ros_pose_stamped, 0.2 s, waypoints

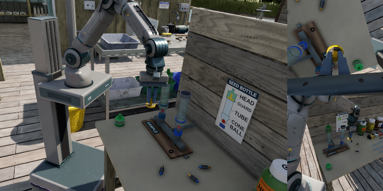R 562 -200 278, 1 0 -100, -90 -43 -1, 10. Camera 760 -965 701, -26 85 -46, 94 33 8
pose: {position: {x: 0.5617, y: -0.2004, z: 0.2780}, orientation: {x: -0.847, y: 0.532, z: -0.003, w: 0.003}}
gripper: {position: 0.0105}

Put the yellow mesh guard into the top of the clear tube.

pose: {position: {x: 0.5964, y: -0.1740, z: 0.3159}, orientation: {x: -0.847, y: 0.532, z: -0.002, w: 0.004}}
gripper: {position: 0.0077}
